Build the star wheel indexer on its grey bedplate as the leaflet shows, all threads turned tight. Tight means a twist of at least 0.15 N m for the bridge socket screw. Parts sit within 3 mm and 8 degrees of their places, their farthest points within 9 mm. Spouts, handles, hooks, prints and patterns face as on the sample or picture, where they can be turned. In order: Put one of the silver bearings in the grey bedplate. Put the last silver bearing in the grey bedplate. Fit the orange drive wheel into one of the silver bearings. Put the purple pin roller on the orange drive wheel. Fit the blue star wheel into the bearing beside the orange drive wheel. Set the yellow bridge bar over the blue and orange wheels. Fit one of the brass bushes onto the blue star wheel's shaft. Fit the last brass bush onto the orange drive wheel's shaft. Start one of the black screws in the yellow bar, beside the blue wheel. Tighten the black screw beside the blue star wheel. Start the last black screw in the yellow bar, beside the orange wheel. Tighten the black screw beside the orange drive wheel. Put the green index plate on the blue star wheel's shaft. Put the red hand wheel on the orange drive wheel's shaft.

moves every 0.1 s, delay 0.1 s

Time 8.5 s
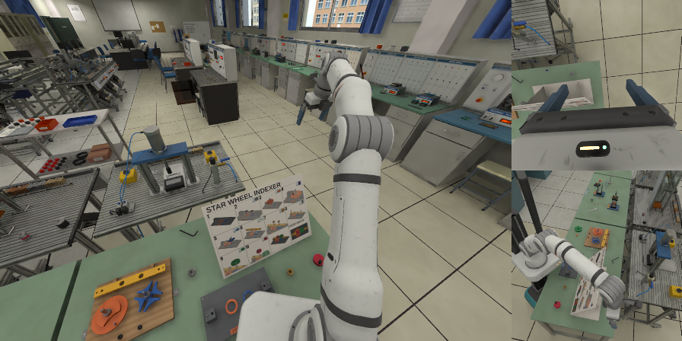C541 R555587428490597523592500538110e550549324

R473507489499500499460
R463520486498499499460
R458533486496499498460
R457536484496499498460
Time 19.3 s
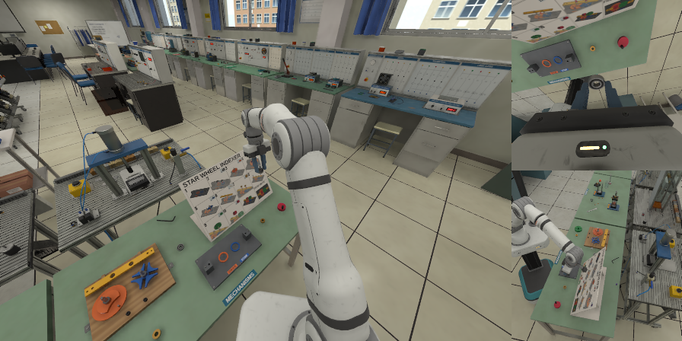C541 R500631391517595476582500558030e519548321

R475531460501485501500
R476531460500484501500
R476531460500484501500
R476532460500484500500
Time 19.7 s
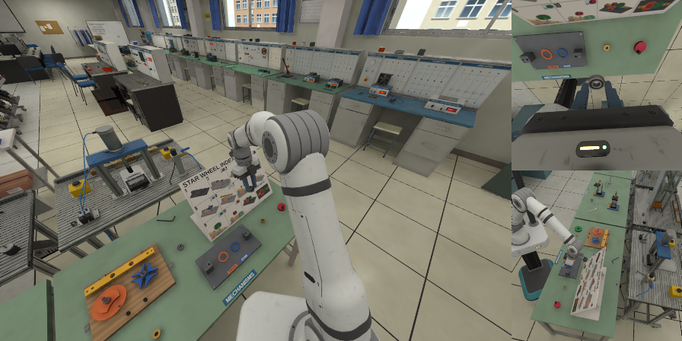C541 R490644375521596481568500573030e514543312

R475531460500484500500
R475531460500484500500
R476531462500485500500
R478534465500485500500
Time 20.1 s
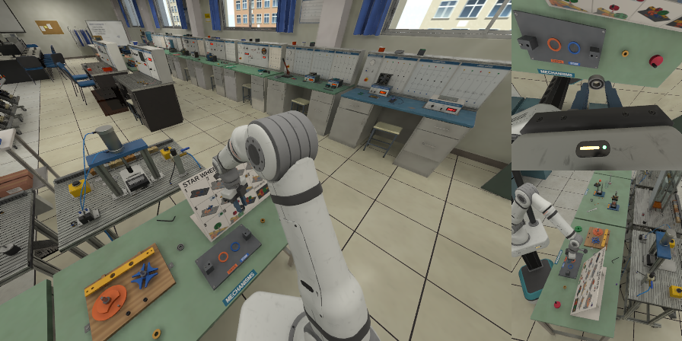C541 R481657358525596486549500587030e506541307

R483540472500485499500
R488548479499485499500
R492554486499487499500
R495556492499489499500
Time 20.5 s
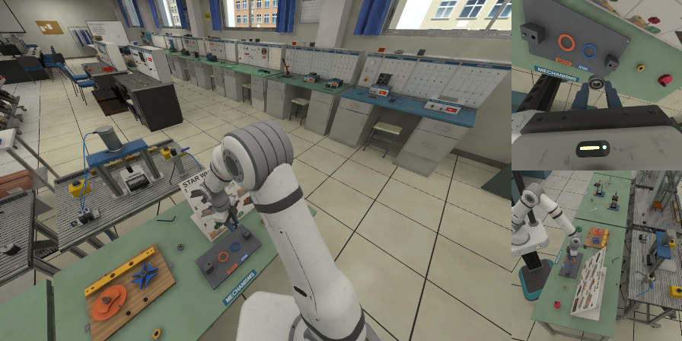C541 R474673346529595492530499595030e497546306

R497555495500492500500
R498551497500495500500
R499540499
R500528500
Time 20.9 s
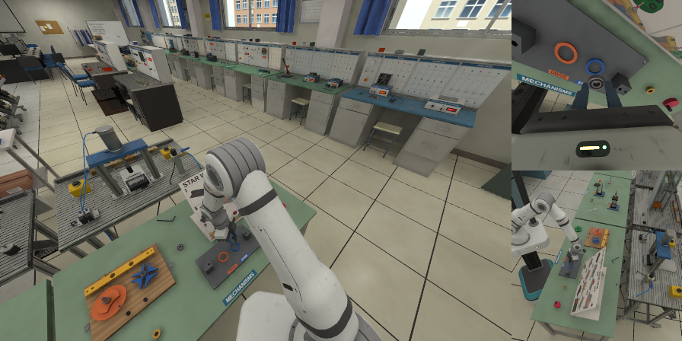C541 R472695343531595494518500598030e487559313

R500514500
hold
hold
hold
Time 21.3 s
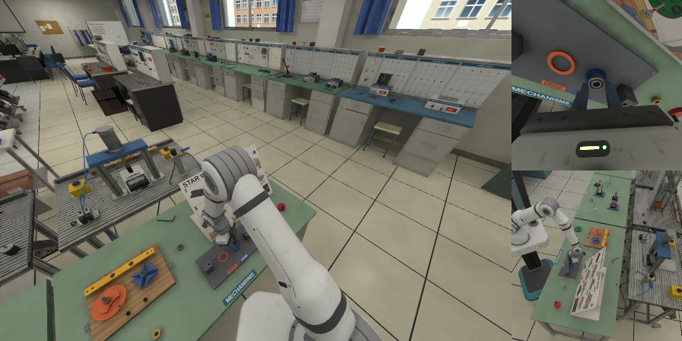C541 R472703343531595495518500598030e484564316

hold
R502500499
R503502498
R503502499
R501503500
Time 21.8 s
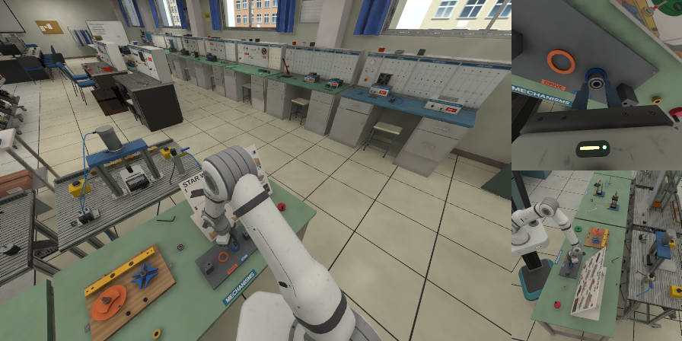C541 R473703343531595495518500598030e484564316

R500505500
R500509500
R500510500
R501510500
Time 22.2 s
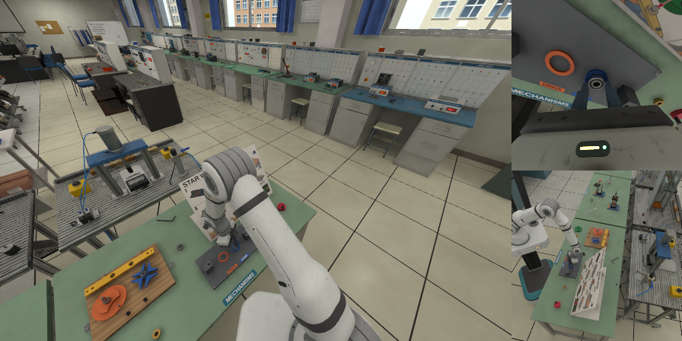C541 R473706343531595495518500598030e483566317

R502513500
R502515500
R502514500
hold
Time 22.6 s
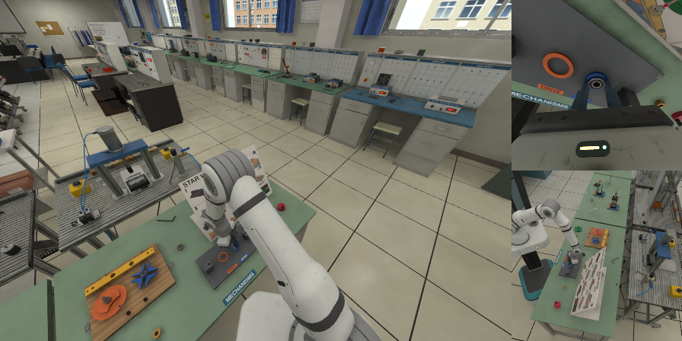C541 R473707344531595495518500598030e482567319

R502513499500500501500
hold
hold
R502507500
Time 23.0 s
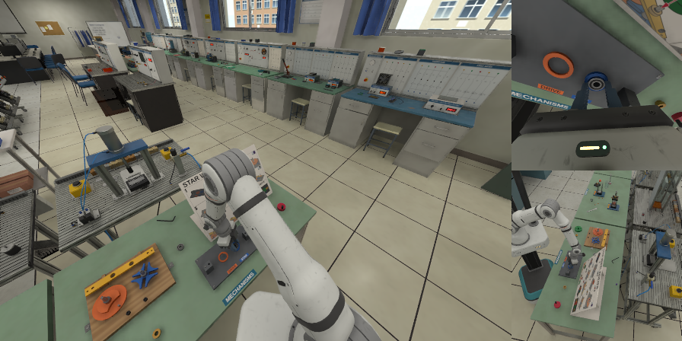C541 R473707344530595495517500598030e482567319

R502501500500500500514
R502500499
hold
R501500500
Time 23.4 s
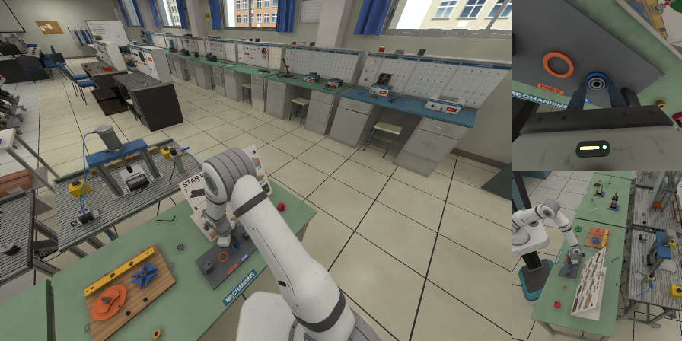C541 R473707343530595495517500598044e483566318

hold
hold
R500490500
R497480499
R486473495499498501503
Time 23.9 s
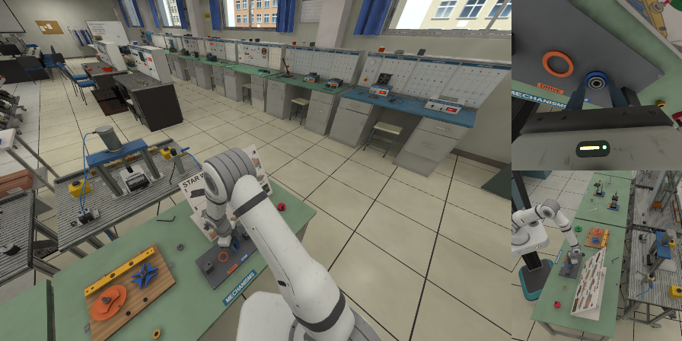C541 R474706343530595495517500598044e484565317

R473474491498495503500
R459481487498491506500
R452489484497487508500
R449495483497485510500
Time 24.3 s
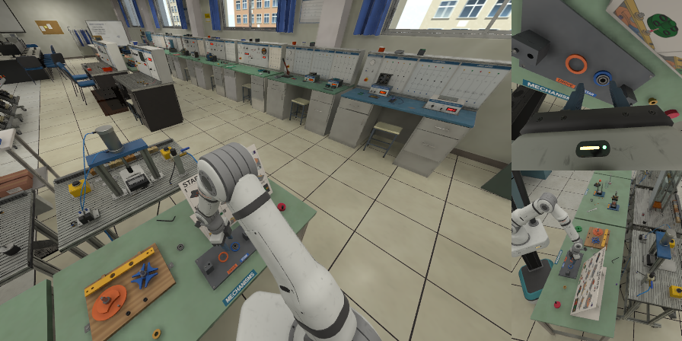C541 R464696340526596495511502599047e483559311

R449499484497484510500
R450501486497483511500
R449502488497483511500
R449503493498483511500
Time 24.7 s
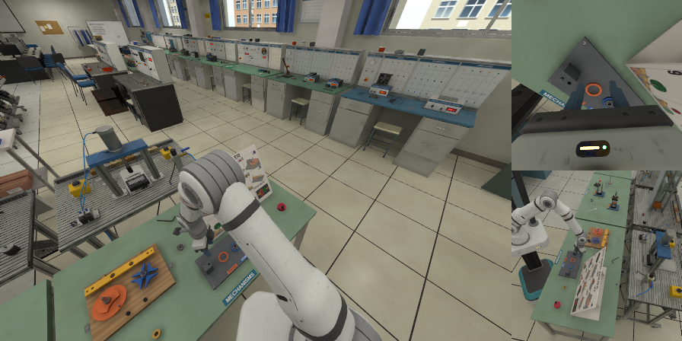C541 R443695333514599495488507599047e477560305

R449505499499483511500
R450508508500483511500
R451511516500484511500
R455514525501487509500
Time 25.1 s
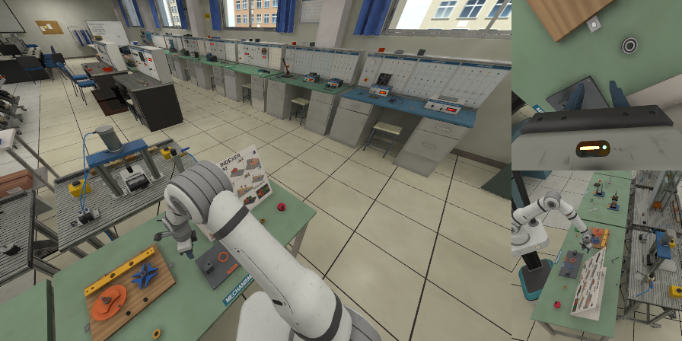C541 R423697332500600495463505593047e471565303

R460516529501491507500
R471515525500495504500
R482513517500498502500
R491508508
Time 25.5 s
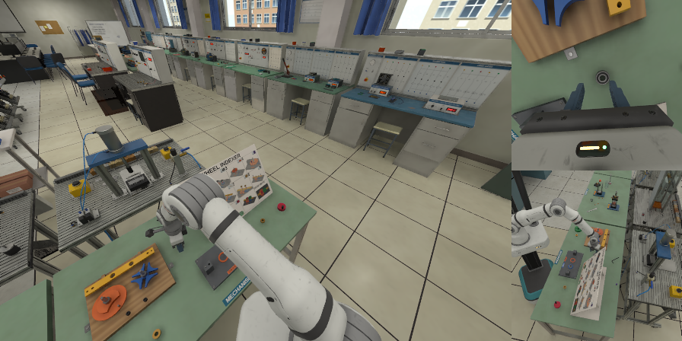C541 R406703341492600494450501587047e466578308

hold
hold
hold
R501506499
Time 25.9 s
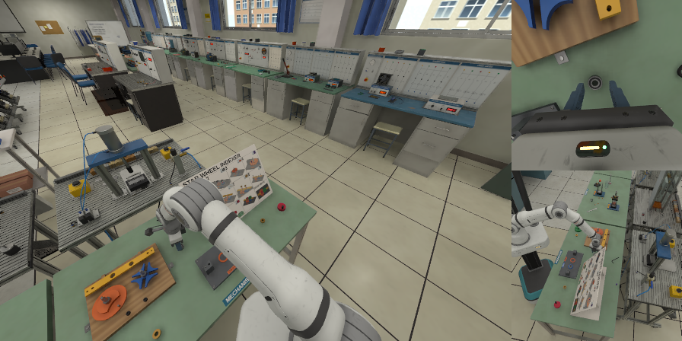C541 R404705343491599495450500586047e465582309

R501512497
R501515497
R501512498
R500507500
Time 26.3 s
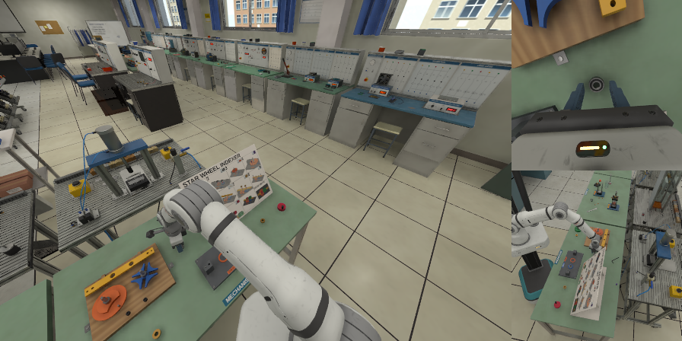C541 R404709343491599495450500587047e464584309

R500502500
hold
R501500500500500500460
R501500500500500500460
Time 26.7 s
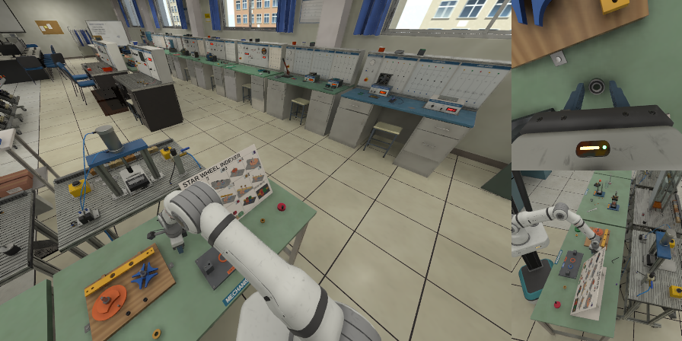C541 R404711343491599495450500587047e463585310

R500500500500500500460
R500499500500500500460
hold
hold
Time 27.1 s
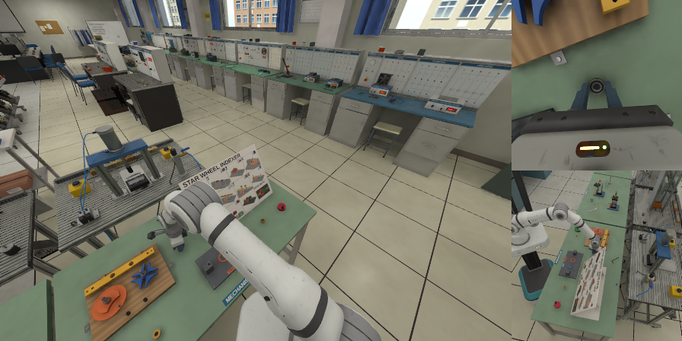C541 R404711343491599495450500587030e463585310

R500500500
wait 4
R499500499
hold
hold
hold
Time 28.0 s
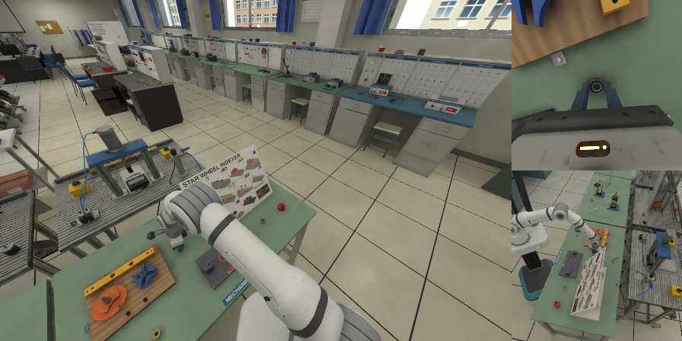C541 R404711342491599495450500587030e463585310

R501489500
R503477499500499500500
R513467497500495500500
R526468494500490500500
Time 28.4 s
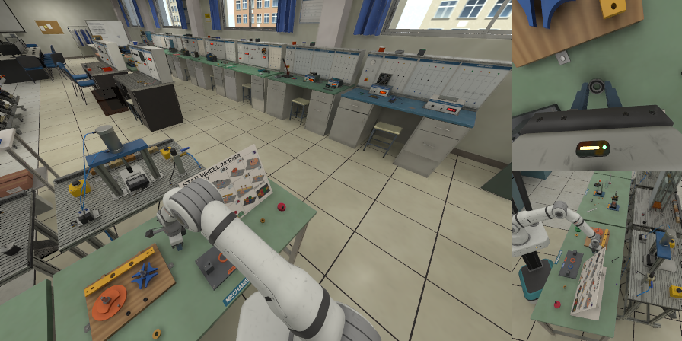C541 R405705342491599495449500586030e464582309

R535477492500485499500
R540488491500481499500
R541497490500480499500
R541500491500480500500
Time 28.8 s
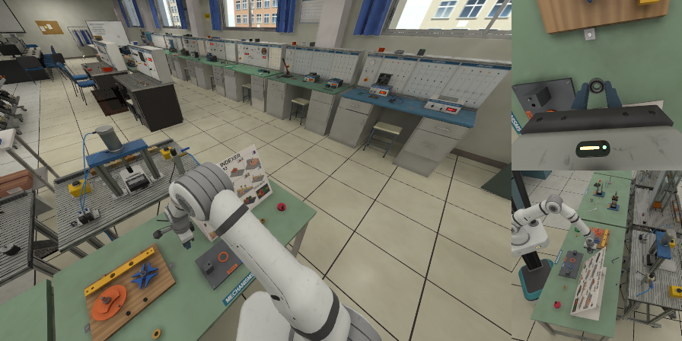C541 R419697339492599493431500573030e472569307

R541503490500479499500
R541505490500479499500
R540506491500479500500
R541506491500480500500
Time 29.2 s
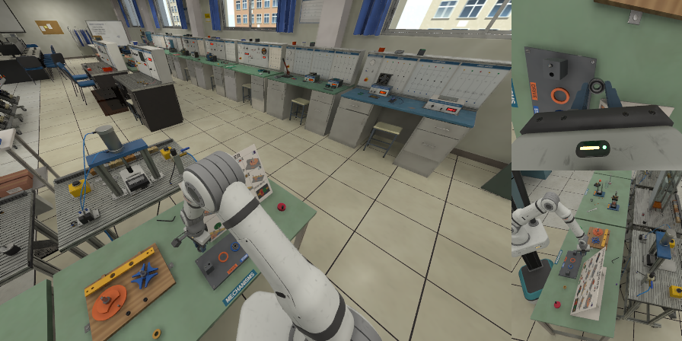C541 R436698335495600491413500550030e478562308

R545508490500482500500
R546509489499485500500
R539510491499490500500
R527508494
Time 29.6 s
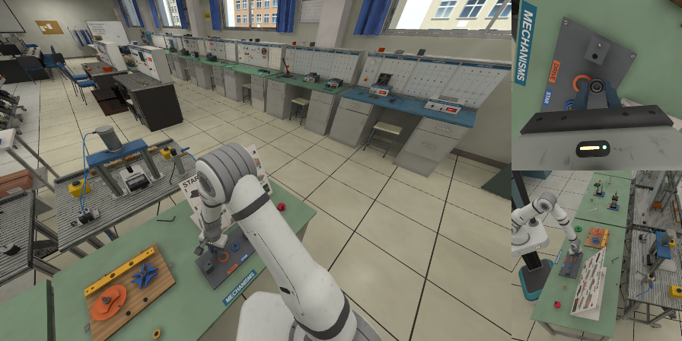C541 R454702332496599490404499528030e483559311

R514506496500499499500
hold
hold
hold
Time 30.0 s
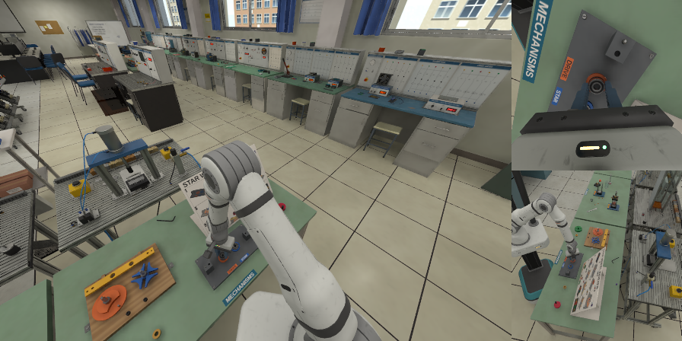C541 R459704331497599490403500526030e485559312

R500502500
R500504501
R500507501
R500509500
R500510499
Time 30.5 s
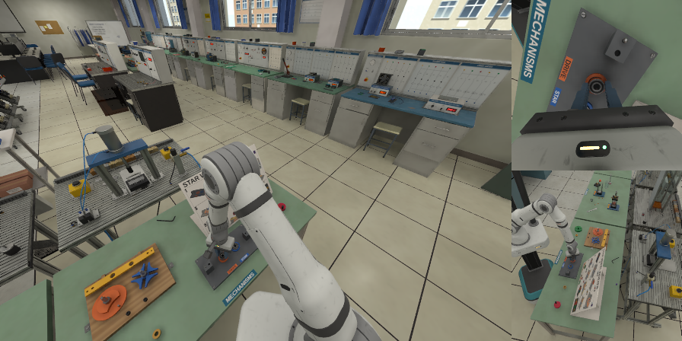C541 R459705331497599490403500526030e485560313

R500510500
R500514499
R499517499
R499514499501500500500
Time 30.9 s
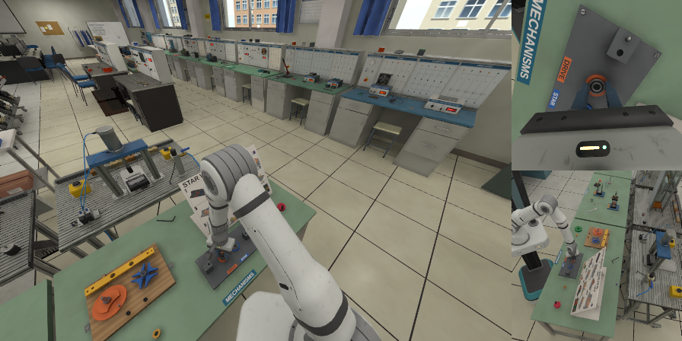C541 R459708331497599490404500526030e483562315

hold
hold
R499507499
R499501499499500501514
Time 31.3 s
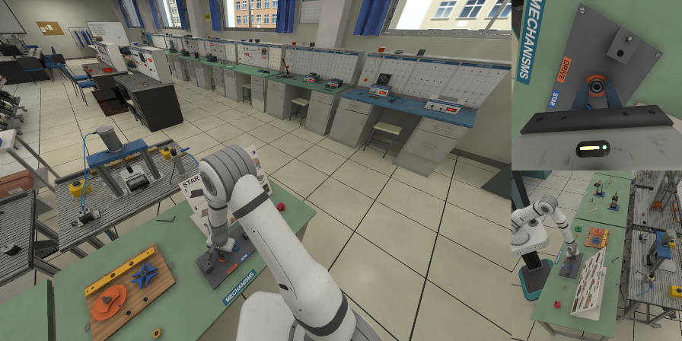C541 R459708331498600491404500526030e483562315

R499500499
hold
hold
hold
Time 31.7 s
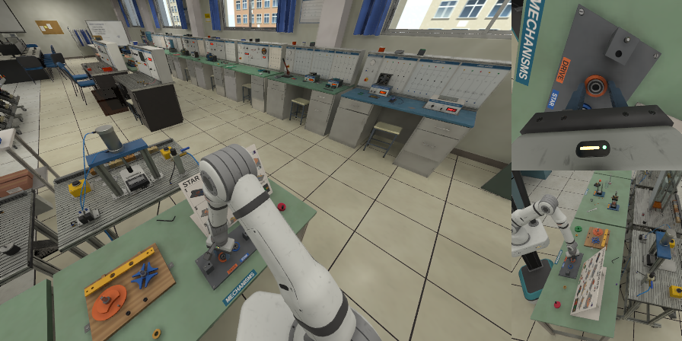C541 R459707331497600491404500526044e484562314

hold
R501490499500500500482
R499479499
R489470496
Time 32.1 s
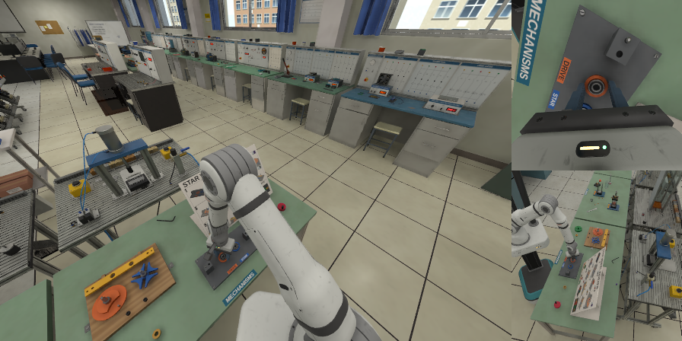C541 R459706330497599490404500526044e484561313

R478469492
R464476486
R454485481501500499500
R448492479
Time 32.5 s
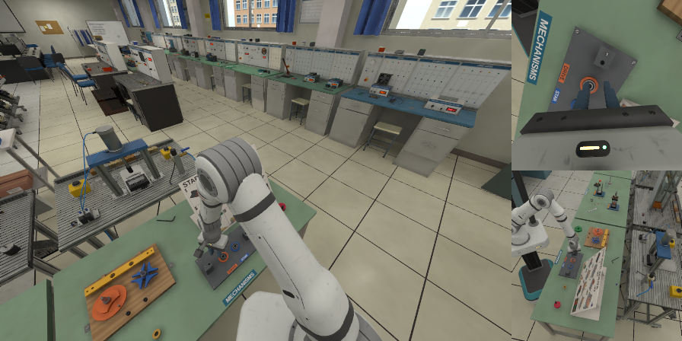C541 R451695327497600491404500526026e485553305

R447494479501500500500
R448494479502500500500
R447494479
R447495478502500500500
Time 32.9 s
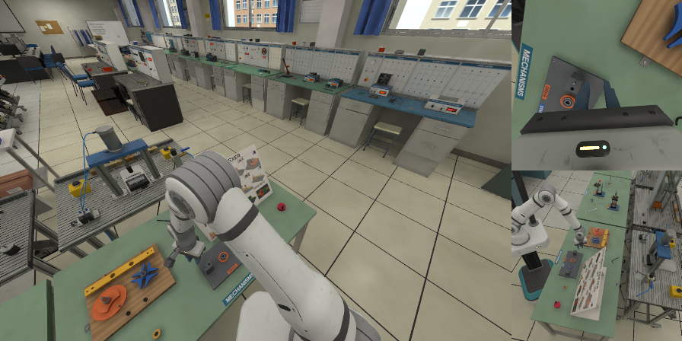C541 R430692319498600493404500526026e475556296

R447495479
R448494479502500500500
R448494479
R448494479502500500500
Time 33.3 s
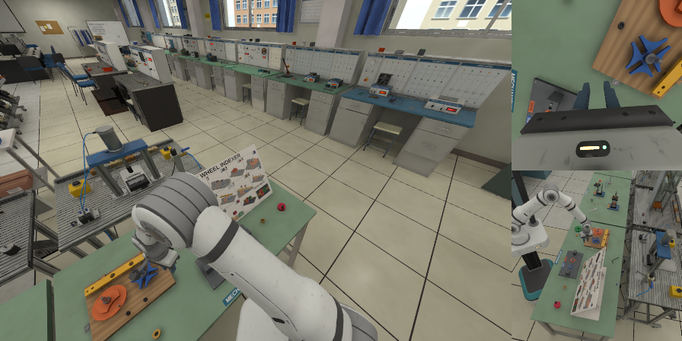C541 R409690310499600495404500526026e466561288

R448494479
R448494479502500500500
R447495479
R447495479501500500500
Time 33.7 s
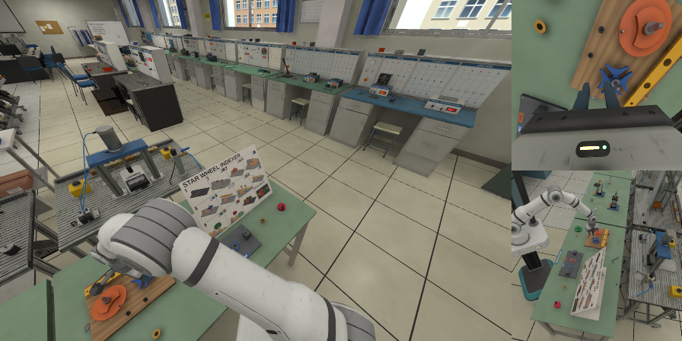C541 R388687301499600498404500526026e457570282

R448495479501500500500
R450498480
R455502482501500500500
R468510487
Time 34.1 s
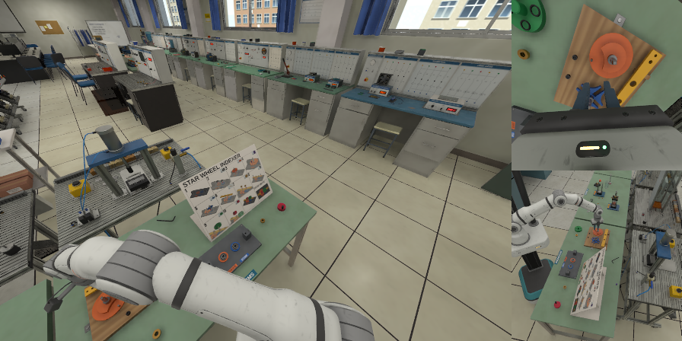C541 R367685292500600500404500527026e448585276

R482513493
R493510498
hold
hold
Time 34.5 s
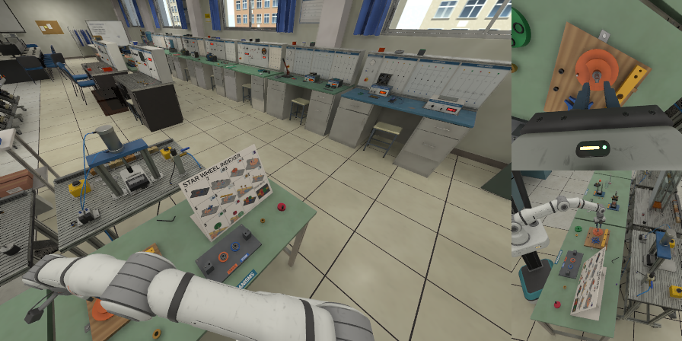C541 R358690288501600500404501526026e443598274

hold
hold
R499504498
R499509496
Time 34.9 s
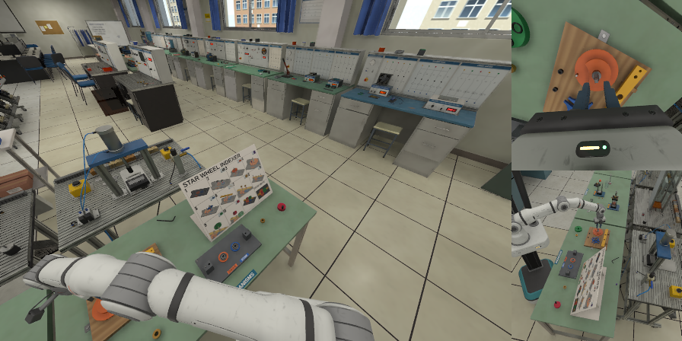C541 R358690288500600500404500526026e443598274

R499518496
R499523499
R500521500
R500514500
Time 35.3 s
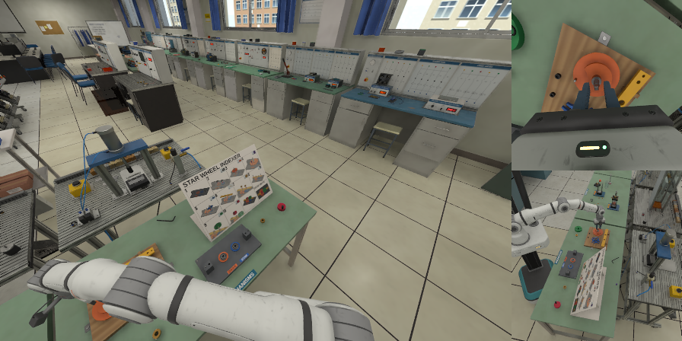C541 R357696287500600500404500526026e442603273

hold
R500502500
hold
R500500501500500500474
